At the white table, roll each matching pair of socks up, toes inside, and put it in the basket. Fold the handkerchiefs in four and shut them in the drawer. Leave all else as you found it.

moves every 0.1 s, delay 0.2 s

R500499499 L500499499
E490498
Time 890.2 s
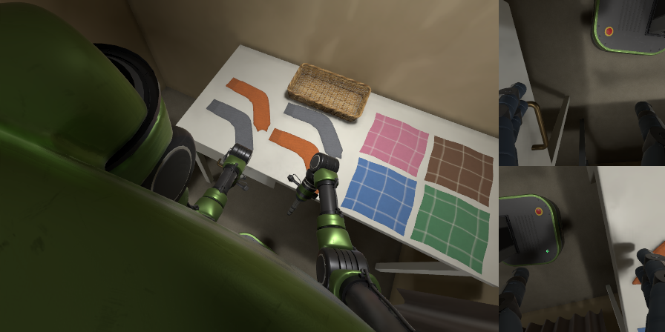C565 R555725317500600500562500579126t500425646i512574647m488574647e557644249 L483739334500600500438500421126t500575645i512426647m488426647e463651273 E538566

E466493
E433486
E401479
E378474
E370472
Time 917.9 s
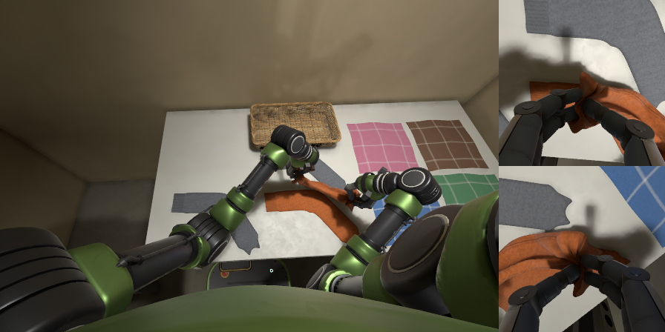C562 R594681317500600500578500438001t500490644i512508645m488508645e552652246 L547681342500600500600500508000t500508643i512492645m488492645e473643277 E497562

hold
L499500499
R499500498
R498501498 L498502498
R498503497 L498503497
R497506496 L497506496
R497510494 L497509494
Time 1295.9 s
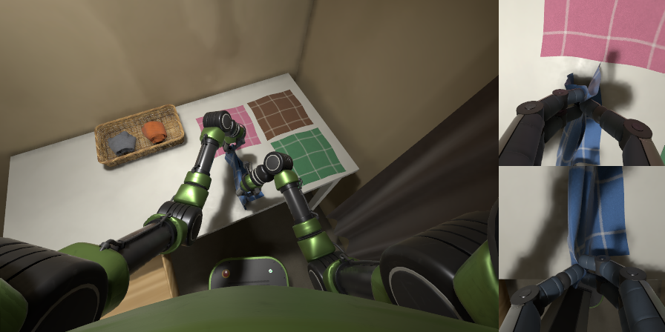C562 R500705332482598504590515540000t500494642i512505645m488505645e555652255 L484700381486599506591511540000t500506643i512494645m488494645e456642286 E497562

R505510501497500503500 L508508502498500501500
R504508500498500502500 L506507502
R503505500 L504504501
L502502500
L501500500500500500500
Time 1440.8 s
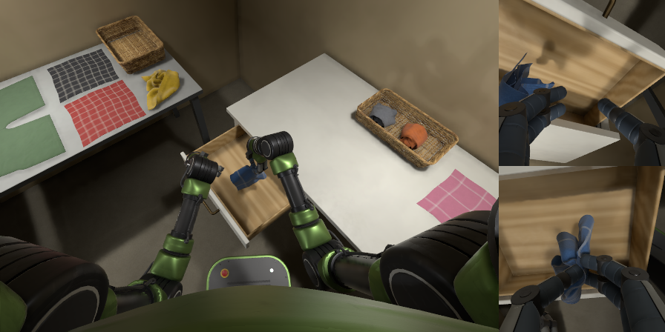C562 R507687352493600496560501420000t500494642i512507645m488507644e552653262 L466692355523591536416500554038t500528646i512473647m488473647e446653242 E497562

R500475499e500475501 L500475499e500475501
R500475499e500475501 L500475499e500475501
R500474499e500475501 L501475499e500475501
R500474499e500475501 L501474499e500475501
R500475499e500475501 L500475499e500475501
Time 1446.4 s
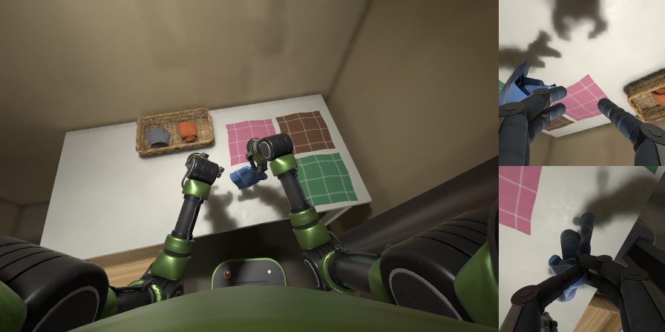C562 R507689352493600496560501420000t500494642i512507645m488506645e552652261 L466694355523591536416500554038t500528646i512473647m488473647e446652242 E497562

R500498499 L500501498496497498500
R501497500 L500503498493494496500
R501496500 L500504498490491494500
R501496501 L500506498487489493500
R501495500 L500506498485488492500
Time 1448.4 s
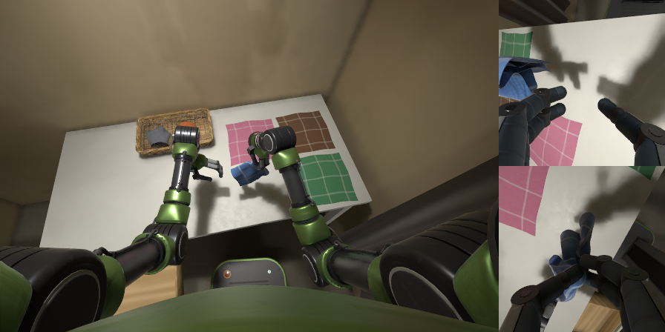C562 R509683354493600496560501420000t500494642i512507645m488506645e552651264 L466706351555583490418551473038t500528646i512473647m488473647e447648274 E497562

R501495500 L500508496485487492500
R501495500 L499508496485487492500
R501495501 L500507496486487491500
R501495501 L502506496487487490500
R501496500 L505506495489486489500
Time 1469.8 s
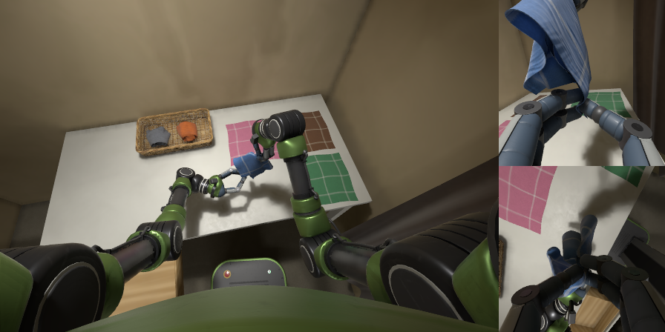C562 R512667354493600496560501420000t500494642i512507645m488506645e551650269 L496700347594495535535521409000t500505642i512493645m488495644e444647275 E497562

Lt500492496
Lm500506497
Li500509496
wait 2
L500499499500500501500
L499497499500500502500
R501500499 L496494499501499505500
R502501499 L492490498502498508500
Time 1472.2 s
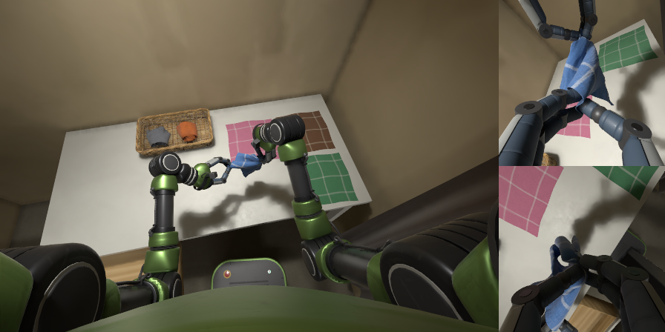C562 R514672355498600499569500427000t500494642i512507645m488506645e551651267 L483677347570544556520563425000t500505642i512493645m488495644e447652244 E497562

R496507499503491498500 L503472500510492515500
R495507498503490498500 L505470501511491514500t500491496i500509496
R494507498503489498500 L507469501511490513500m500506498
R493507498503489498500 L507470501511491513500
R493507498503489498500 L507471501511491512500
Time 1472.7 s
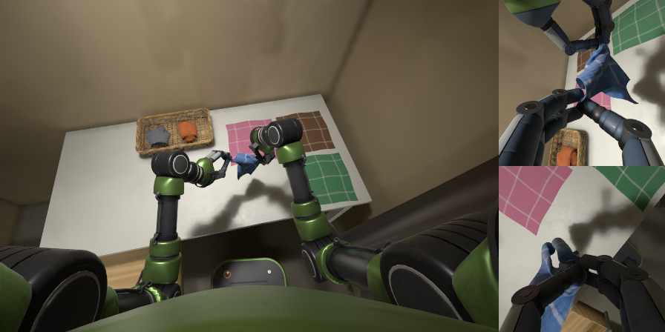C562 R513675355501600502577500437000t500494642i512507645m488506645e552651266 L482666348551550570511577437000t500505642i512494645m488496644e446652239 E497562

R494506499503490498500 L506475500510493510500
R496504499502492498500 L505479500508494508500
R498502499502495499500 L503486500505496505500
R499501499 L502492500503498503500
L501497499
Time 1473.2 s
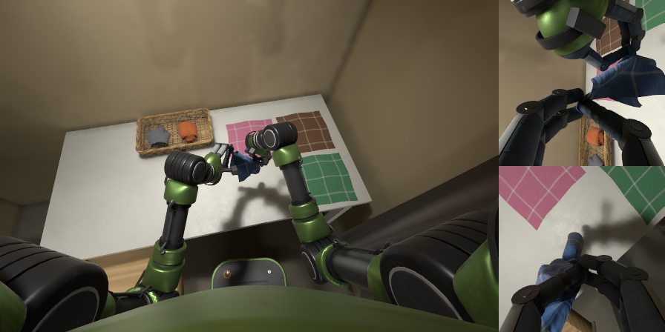C562 R510678355504600507586500450000t500494642i512507645m488506645e551651266 L484654349533545583504587451000t500505642i512494645m488496644e444652238 E497562

hold
hold
hold
hold
hold
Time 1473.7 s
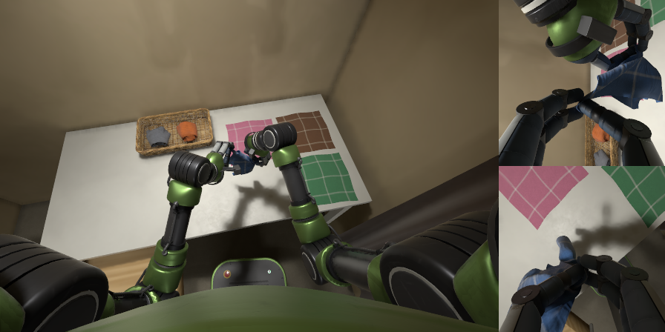C562 R510679355504600508587500452000t500494642i512507645m488506645e551651265 L485652350530544585502588453000t500505642i512494645m488496644e444652238 E497562

hold
Rt500507497i500493497m500493497
Rt500505498i500495498m500496498
Rt500503499i500496499m500497499
R501499499t500501500i500499499m500499499
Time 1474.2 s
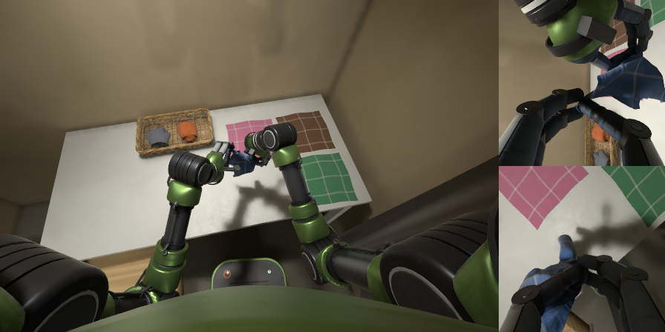C562 R510679355504600508587500451000t500494642i512507645m488506645e551651265 L485652350530544585502588453000t500505642i512494645m488496644e444652238 E497562

Rt500494502i500504501m500505501
R502499499t500488503i500510501m500510502
R503499499500499500500t500490503i500508502m500508502
R507499499502497499500t500489502i500511501m500511501
R511501499504495498500t500495500i500505500m500505500
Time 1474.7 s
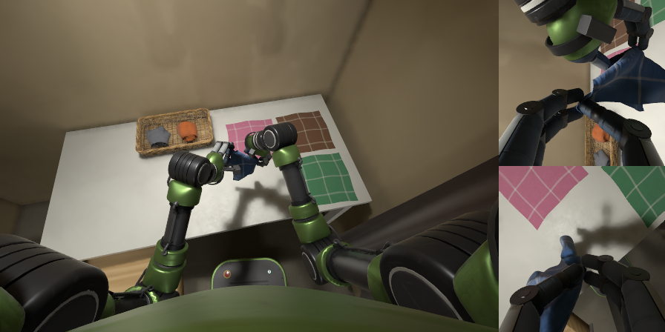C562 R510679355504600508587500452003t500489644i512510646m488510646e551651265 L485652350530544585502588453000t500505642i512494645m488496644e444652238 E497562

R516503499506493497500t500492500i500508500m500508500
R519505498508490497500t500497500i500503500m500503500
R518506497511488497500t500495500i500506500m500506500
R515509495513487497500
R510511493514487498500t500497500m500503500
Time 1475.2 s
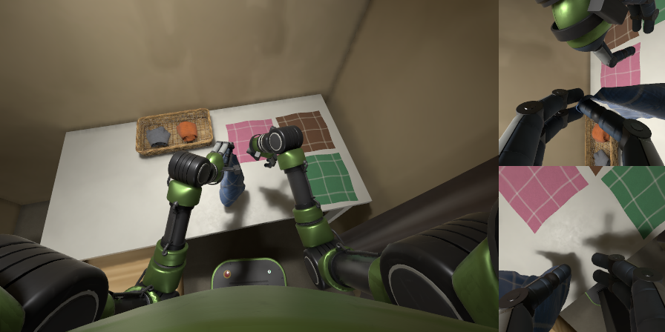C562 R515680355506599515591501459027t500477645i512521647m488521647e553652262 L485652350530544585502588453000t500505642i512494645m488496644e444652238 E497562

R507512491515486499500 L500499499
R505513491515486499500
R504514491515486499500
R503514491515486499500
R503514491516486499500
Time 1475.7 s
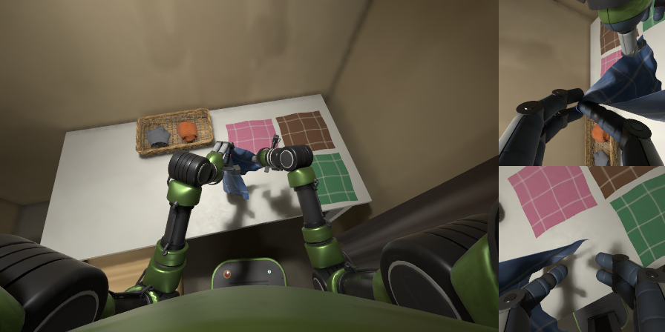C562 R520685353503593537598504480033t500474645i512525646m488525647e558652248 L485652350530544585502588453000t500505642i512494645m488496644e444652238 E497562

R504514491516486499500
R504514491516486500500
R504514491515486500500
R503514492515486500500
R503515492515486499500
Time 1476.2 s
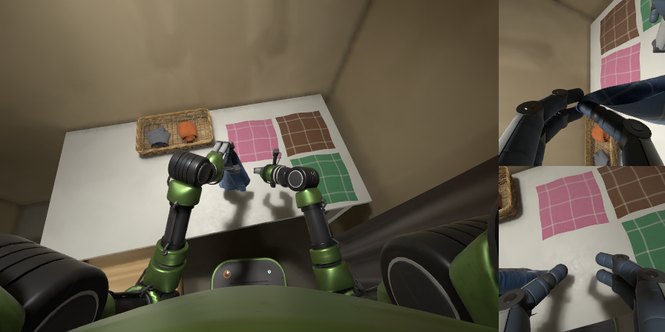C562 R521691350494582558600505503033t500474645i512525646m488525647e560651234 L485652350530544585502588453000t500505642i512494645m488496644e444652239 E497562

R503515492515486500500
R502514492515486502500
R500512491514486504500
R498511491514486506500
R497511491513485507500
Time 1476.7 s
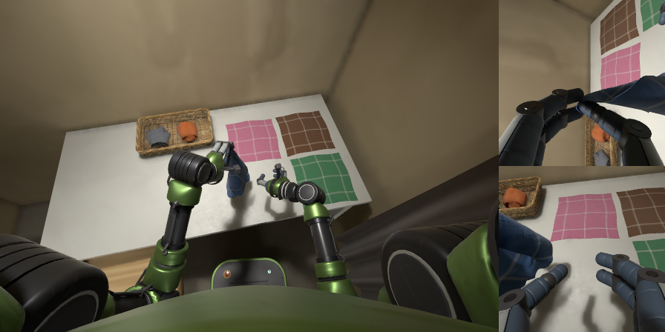C562 R522697347479567572597502526033t500474645i512525646m488525647e559649227 L485652350530544585502588453000t500505642i512494645m488496644e444652239 E497562

R496511491513485508500
R495511491512485508500
R495511492512486509500
R495511492512485509500
R496511491512485509500
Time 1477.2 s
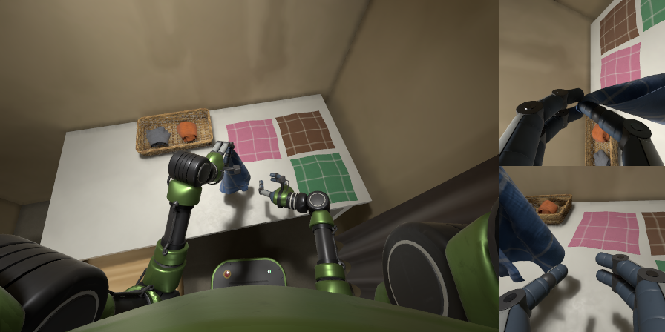C562 R520702344456548576588505548033t500474645i512525646m488525647e555649228 L485652350530544585502588453000t500505642i512494645m488496644e444652239 E497562

R496511491512485508500
R495511492512486508500
R495511492512486508500t500501500
R495511492512485509500i500499500m500499500
R496511492511486508500
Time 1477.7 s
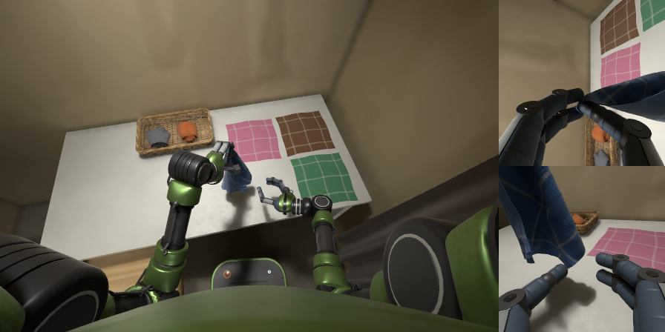C562 R518707340434526570574505567033t500474645i512525646m488525647e554652238 L485652350530544585502588453000t500505642i512494645m488496644e444652239 E497562

R496508493510488507500
R496506494508490506500
R497504496505493504500
hold
R499501498501498500500
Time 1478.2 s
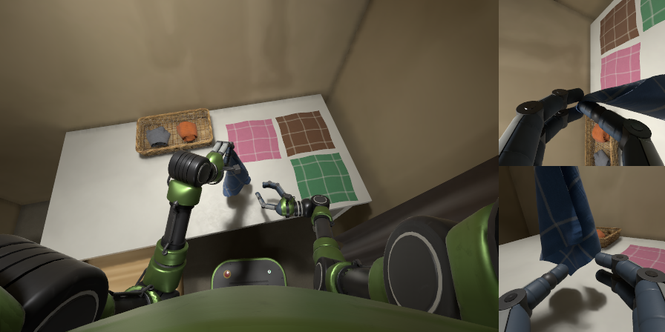C562 R515711337419506558559501581032t500475645i512524646m488524647e557652254 L485652350530544584502588453000t500505642i512494645m488496644e444652239 E497562

hold
hold
hold
hold
hold
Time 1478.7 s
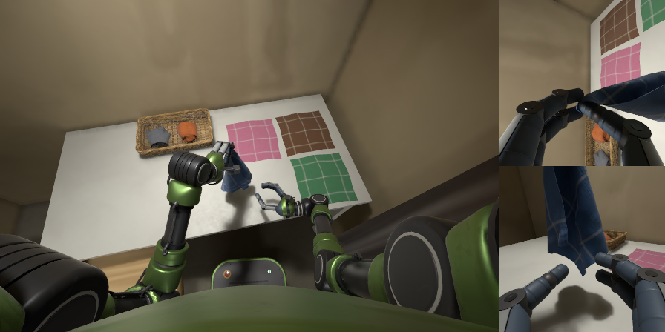C562 R515712336417503555555500583032t500475645i512524646m488524647e558652257 L485652350530544585502588453000t500505642i512494645m488496644e444652239 E497562

hold
hold
hold
hold
hold
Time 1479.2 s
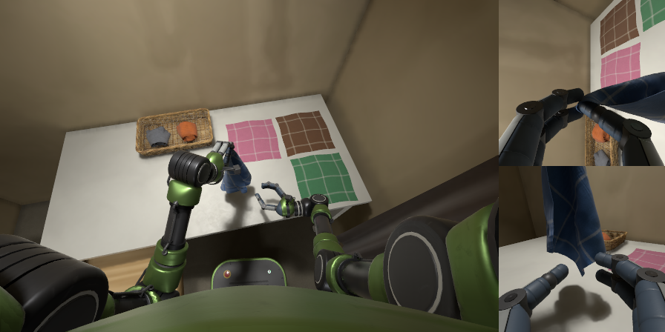C562 R515712336417503555555500583032t500475645i512524646m488524647e558652257 L485652350530544585502588453000t500505642i512494645m488496644e444652239 E497562

hold
hold
hold
hold
hold
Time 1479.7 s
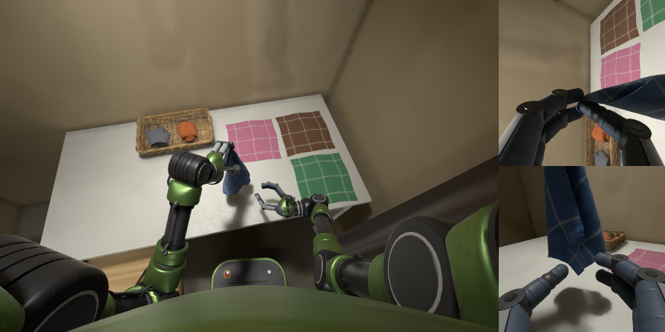C562 R515712336417503555555500583032t500475645i512524646m488524647e558652257 L485652350530544585502588453000t500505642i512494645m488496644e444652239 E497562

hold
hold
hold
hold
hold
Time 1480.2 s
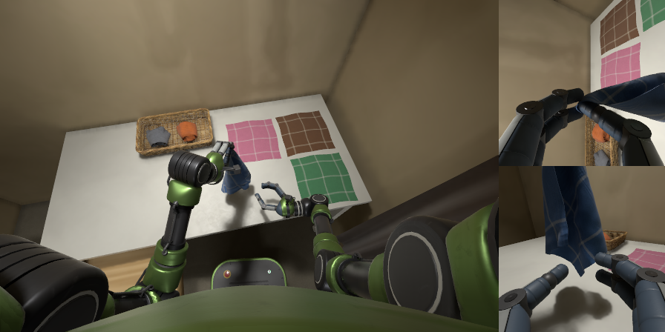C562 R515712336417503555555500583032t500475645i512524646m488524647e558652257 L485652350530544585502588453000t500505642i512494645m488496644e444652239 E497562

hold
hold
hold
hold
hold
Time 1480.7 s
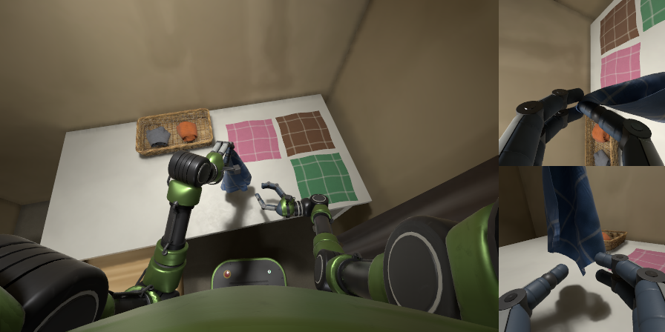C562 R515712336417503555555500583032t500475645i512524646m488524647e558652257 L485652350530544585502588453000t500505642i512494645m488496644e444652239 E497562

hold
hold
hold
hold
hold
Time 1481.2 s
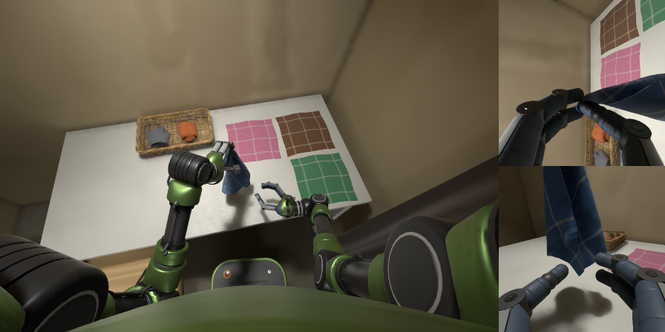C562 R515712336417503555555500583032t500475645i512524646m488524647e558652257 L485652350530544585502588453000t500505642i512494645m488496644e444652239 E497562

hold
hold
hold
hold
hold
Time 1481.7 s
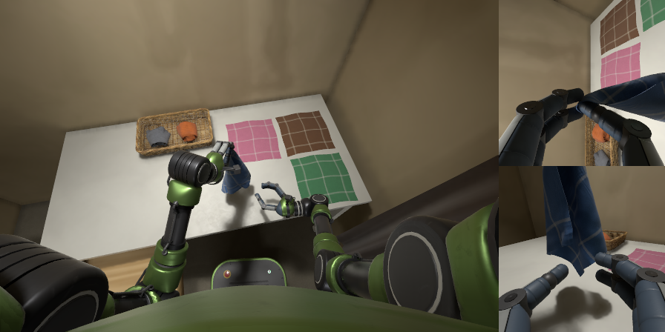C562 R515712336417503555555500583032t500475645i512524646m488524647e558652257 L485652350530544585502588453000t500505642i512494645m488496644e444652239 E497562

hold
hold
hold
R499499499
R498498498
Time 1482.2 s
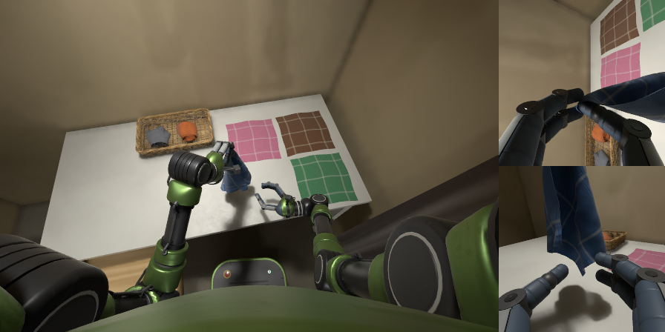C562 R515712336417503555555500583032t500475645i512524646m488524647e558652257 L485652350530544585502588453000t500505642i512494645m488496644e444652239 E497562

R495496496
R491494493501499501500
R487491490501498502500
R483488490501497502500
R481488490501497502500
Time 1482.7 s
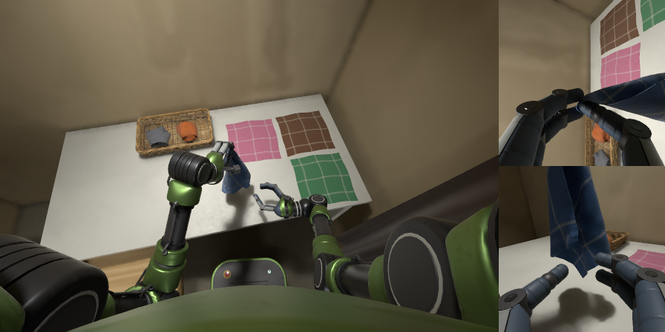C562 R513711335416503555555500584032t500475645i512524646m488524647e557652255 L485652350530544585502588453000t500505642i512494645m488496644e444652238 E497562

R481489493501497501500
R482492497501498501500
R483495501
R484497504
R485498506
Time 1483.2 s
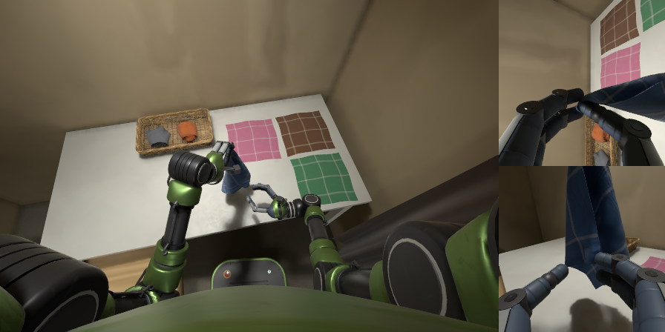C562 R505706332414500552552500586032t500475645i512524646m488524647e557652251 L485652350530544585502588453000t500505642i512494645m488496644e444652239 E497562

R487499506
R490499505
R494500503
R497500501
hold
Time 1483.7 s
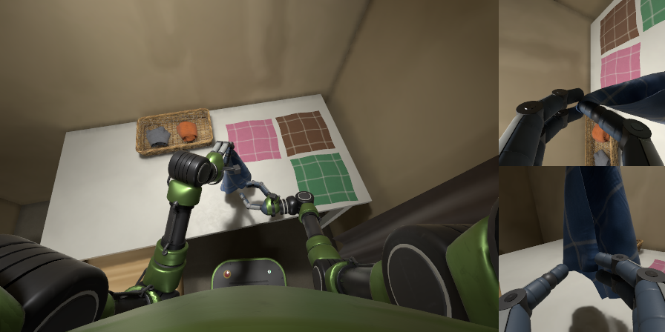C562 R499706335414500551551500586032t500475645i512524646m488524647e557652253 L485652350530544585502588453000t500505642i512494645m488496644e444652239 E497562

hold
hold
hold
hold
hold
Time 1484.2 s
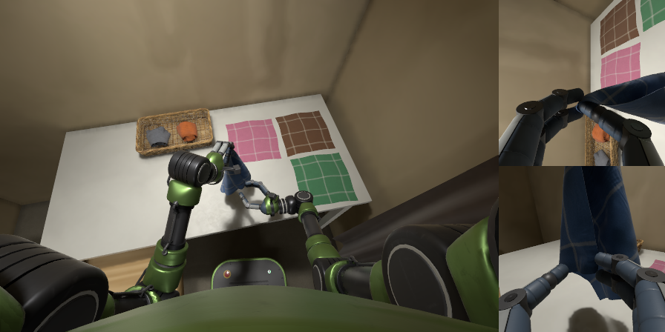C562 R498706335414500551551500586032t500475645i512524646m488524647e557652254 L485652350530544585502588453000t500505642i512494645m488496644e444652239 E497562

hold
hold
R501499499t500499500i500501500m500501500
R502500498
R504500497t500497500i500502500m500503500
R507501496t500498500i500502500
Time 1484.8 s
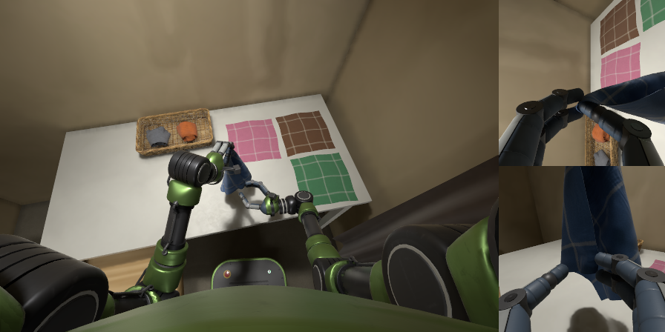C562 R498706335414500551551500586032t500475645i512524646m488524647e557652254 L485652350530544585502588453000t500505642i512494645m488496644e444652239 E497562

R510500496t500497500i500503500m500503500
R511501496
R511500495t500498500i500503500m500502500
R509501496
R507500496i500501500
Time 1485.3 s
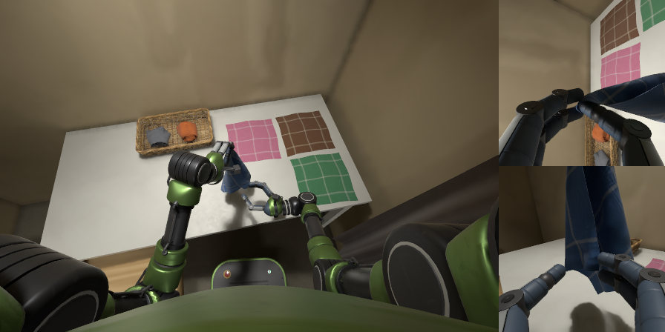C562 R502706334414500551551500586039t500471646i512528647m488527647e557652253 L485652350530544585502588453000t500505642i512494645m488496644e444652239 E497562

R504500497
hold
hold
hold
hold
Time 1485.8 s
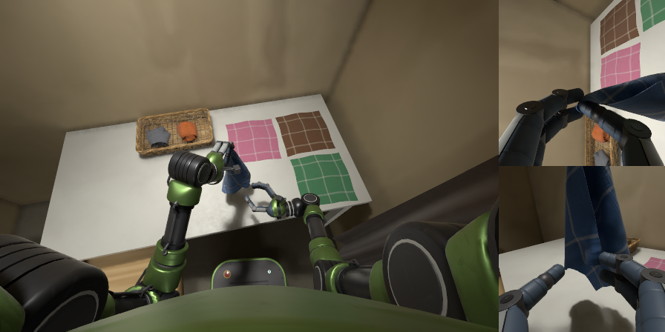C562 R504706333414500551551500586041t500470646i512529647m488528647e557652252 L485652350530544585502588453000t500505642i512494645m488496644e444652239 E497562

hold
hold
hold
hold
hold
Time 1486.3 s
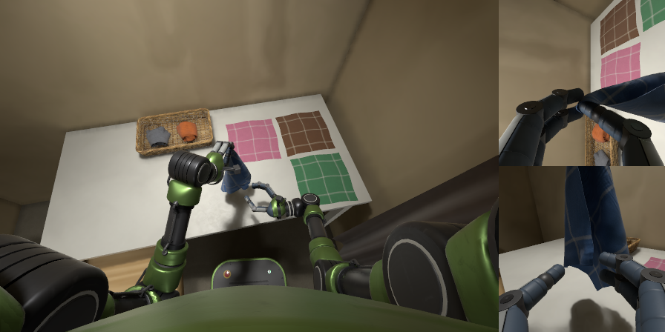C562 R504706333414500551551500586041t500470646i512529647m488528647e557652252 L485652350530544585502588453000t500505642i512494645m488496644e444652239 E497562

hold
hold
R500499500
R498499501
R497498502
R494498504
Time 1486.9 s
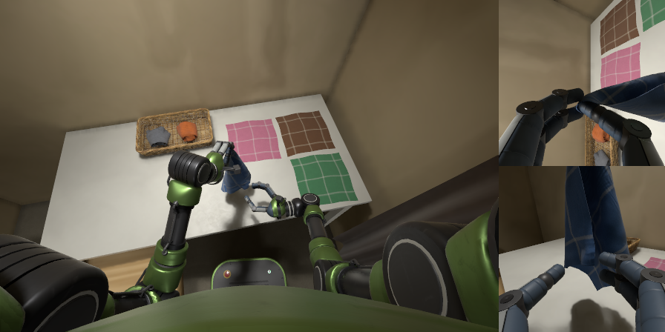C562 R504706333414500551551500586041t500470646i512529647m488528647e557652252 L485652350530544585502588453000t500505642i512494645m488496644e444652239 E497562

R493497506
R492497506
R492497506
R493497505
R494498504
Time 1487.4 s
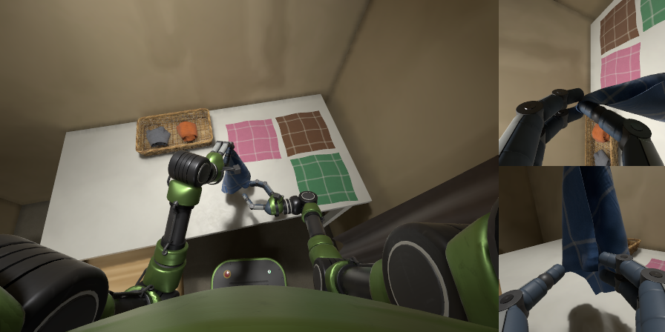C562 R502706335414500551551500586041t500470646i512529647m488528647e557652254 L485652350530544585502588453000t500505642i512494645m488496644e444652239 E497562

R496498502
hold
hold
hold
hold
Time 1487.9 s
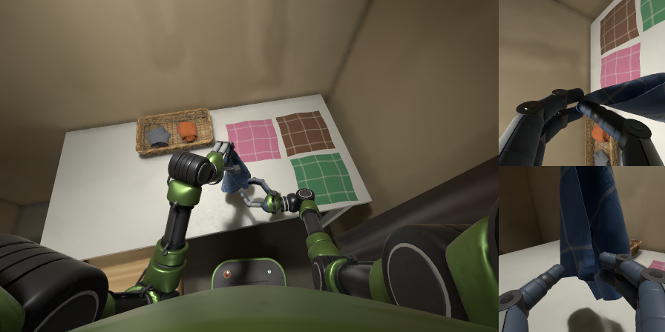C562 R500705337414500551551500586041t500470646i512529647m488528647e557652255 L485652350530544585502588453000t500505642i512494645m488496644e444652239 E497562

Rt500501500i500499500m500499500
Rt500502500
R500500500t500507498i500494499m500494499
Rt500502500i500498500m500498500
Rt500508498i500494499m500493499
Rt500499500i500500501m500500501
Rt500499500
Rt500499501i500500501m500500501
Rt500505500i500496499m500496499
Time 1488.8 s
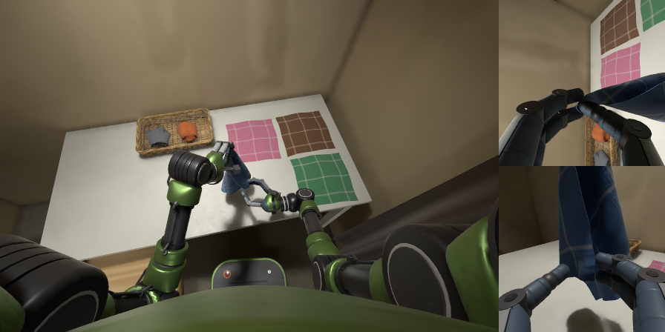C562 R500705337414500551551500586032t500476644i512525647m488524647e557652255 L485652350530544585502588453000t500505642i512494645m488496644e444652239 E497562

R500499500t500502501i500496500m500497500
Rt500503500i500495499m500495499
Rt500508498i500491498m500492498
Rt500500501i500499500m500499500
Rt500500501i500500501m500499500
Rt500504499i500497500m500497500
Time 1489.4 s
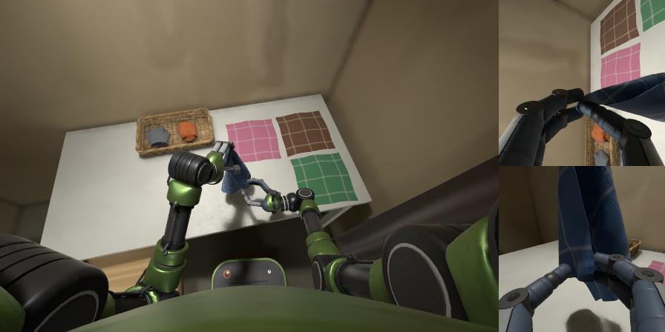C562 R500705338414500551551500586022t500480645i512519646m488519646e557652256 L485652350530544585502588453000t500505642i512494645m488496644e444652239 E497562

Rt500501500i500500501m500501500
Rt500506498i500496499m500496499
Rt500501501i500498500m500498501
Rt500503499i500496499m500497500
Rt500508497i500492497m500493498
Rt500502500i500498500m500498500
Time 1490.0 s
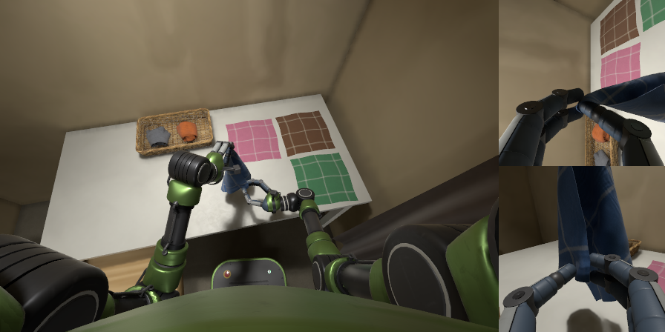C562 R500705338414500551551500586013t500485645i512515646m488515646e557652256 L485652350530544585502588453000t500505642i512494645m488496644e444652239 E497562

Rt500505499i500497499m500496499
Rt500508497i500494498m500493498
Rt500512495i500491497m500490496
Ri500492497
Ri500494498m500494498
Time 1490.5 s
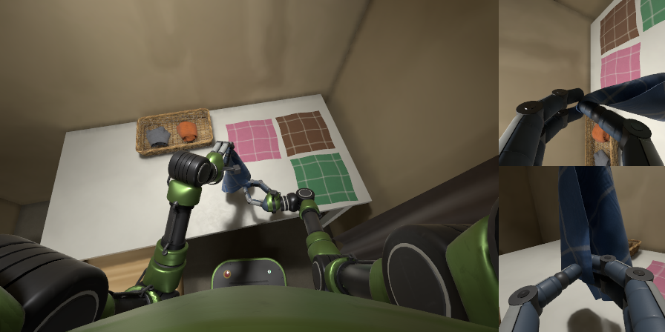C562 R500705338414500551551500586000t500493642i512509644m488508644e557652256 L485652350530544585502588453000t500505642i512494645m488496644e444652239 E497562

Rt500506498
hold
Rt500507497i500494498m500494498
hold
Ri500493498m500493497
Rt500507497
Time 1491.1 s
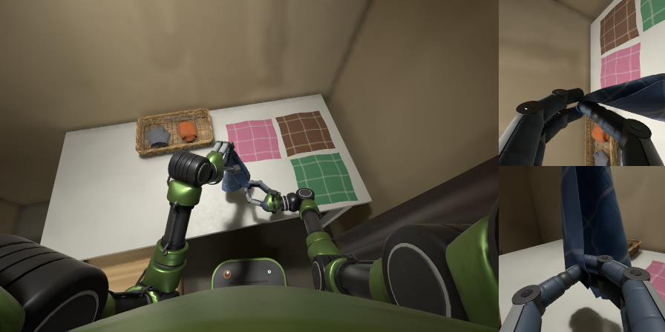C562 R500705338414500551551500586000t500495642i512507644m488507644e557652256 L485652350530544585502588453000t500505642i512494645m488496644e444652239 E497562

hold
Rm500493497
Ri500493497
hold
Rt500508496
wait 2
R500499499500500499500 L499499499
R499497497500501497500 L496499499
R499494495500503494500 L493498500500501501500
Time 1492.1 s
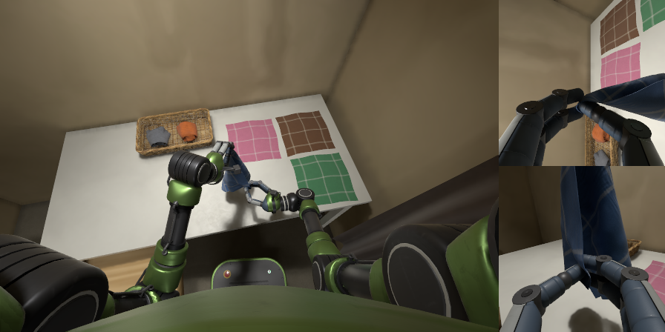C562 R500705338414500551551500586000t500495642i512506644m488506644e557652256 L485652350530544585502588453000t500505642i512494645m488496644e444652239 E497562

R500491492500505491500 L490498500499502501500
R500488490499506488500 L487497500499503502500
R500487488499506486500 L485497500499504502500
R500486487499507485500 L483497501500504502500
R500485488500507485500 L483498502499504502500
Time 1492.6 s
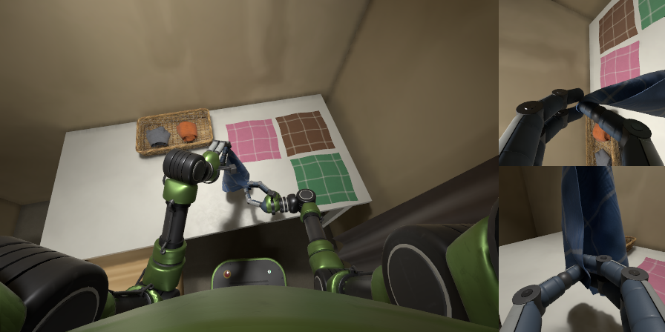C562 R500703336417509556555495583000t500495642i512506644m488506644e557652245 L482651350531545583500588452000t500505642i512494645m488496644e445652239 E497562

R500485489500508485500 L484498502499504502500
R499485489500507485500 L484499501499504502500
R499486489499507485500 L485501500499504501500
R499485489499507485500 L484501500499504502500
R499485489499508485500 L484502500499504502500
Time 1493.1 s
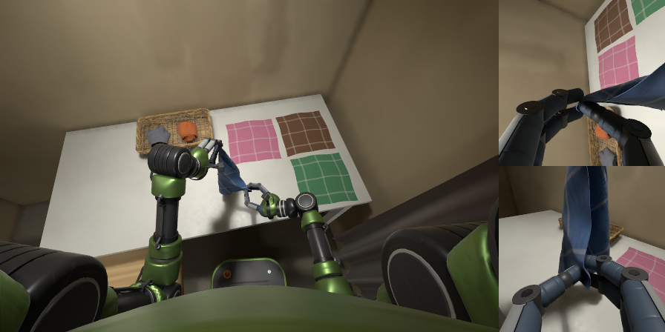C562 R500697331429529564561482577000t500495642i512506644m488506644e559649228 L474650351536547581494587451000t500505642i512494645m488496644e446652241 E497562

R499485489500508485500 L485502500499504502500
R498486490500507485500m500493497 L485503500499504502500m500506497
R498487490500507485500 L485504500499504502500
R498487491499507485500 L485505500499504502500
R497487491499507485500 L486506499499504502500
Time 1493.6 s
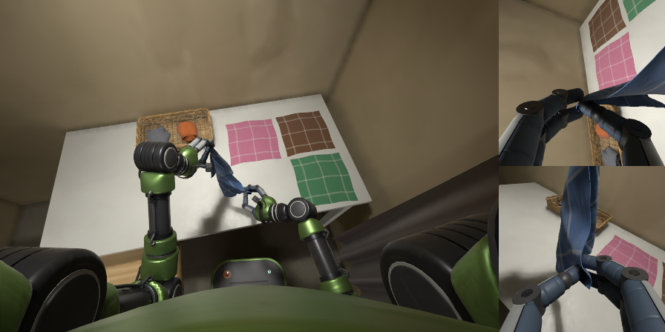C562 R500691327445545571564468570000t500495642i512506644m488506644e567646219 L468652352540550577489586450000t500505642i512494645m488496644e446652243 E497562

R497487492499507485500 L486507499499504501500
R497487491499507485500 L486507498499503501500
R497487492499508485500 L486507498499503502500
R496488492499508485500 L486508498499504502500
R496489493499508484500 L487510498499504502500
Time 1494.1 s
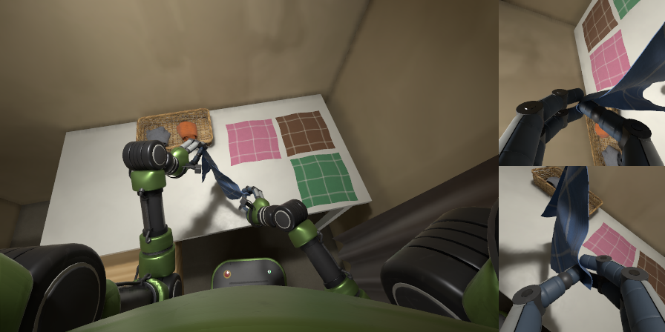C562 R499686323465557575561454564000t500496642i512506644m488506644e577645221 L461655352543552574484585450000t500505642i512494645m488496644e447652244 E497562

R495489493499507484500t500508497 L487511498499504502500
R495490493499507484500 L487511498499504502500
R495490493499507485500 L487512497499504502500
R495490494499508485500i500492497m500492497 L488512497499504502500
R495490494499508485500t500508496 L489512496500504502500
